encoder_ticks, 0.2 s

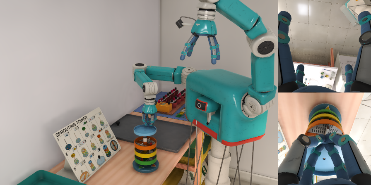R joints 78 62 -72 130 88 -83 -5, 350 -191 231, 5 3 -100, 2 100 3, 0, tips 0 -7 123, 8 0 122, 0 6 122, -7 0 122. L joints 161 52 -146 48 -29 116 -82, 394 335 715, 9 0 -100, 0 -100 0, 126, tips 0 73 123, 73 0 123, 0 -73 123, -73 0 123. Torso joints 520. Base. Camera 974 1163 916, -37 -88 -31, -92 39 -2
2932,2749,1224,3524,3046,1103,1996,0,0,-7,123,8,0,122,0,6,122,-7,0,122,3875,2636,392,2589,1716,3373,1115,126,0,73,123,73,0,123,0,-73,123,-73,0,123,520,0,0,2048

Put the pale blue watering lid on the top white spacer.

2919,2745,1216,3523,3028,1111,1999,0,-1,4,117,-9,1,112,-3,-13,109,10,1,111,3875,2637,392,2590,1716,3373,1115,126,0,73,123,73,0,123,0,-73,123,-73,0,123,520,0,0,2048
